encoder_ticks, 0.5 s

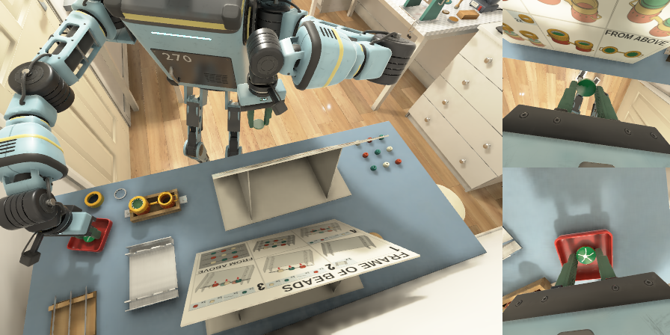R joints 110 12 -93 38 -90 83 -162, 677 -179 21, 0 1 -100, 15 -99 -1, 34. L joints 128 62 -84 136 -73 98 -84, 339 248 187, -1 1 -100, 35 -94 -1, 34. Torso joints 419. Base. Camera 778 266 691, -49 -3 -87, -13 99 4
3296,2180,989,2479,1028,2989,204,34,3508,2757,1093,3597,1221,3164,1089,34,419,0,0,2048

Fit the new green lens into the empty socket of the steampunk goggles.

3290,2176,988,2468,1028,2984,199,45,3508,2757,1093,3597,1221,3164,1089,32,419,0,0,2048
